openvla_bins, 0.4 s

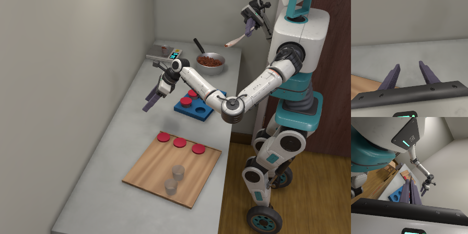R 367 -421 1795, -28 74 -61, -72 -58 -38, 3. L -129 -61 1627, -58 59 56, 10 -63 77, 67. Base. Camera 1091, 1 -78 -63

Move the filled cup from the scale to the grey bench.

128 128 128 128 128 130 0 128 127 129 128 128 128 134 128 128 104
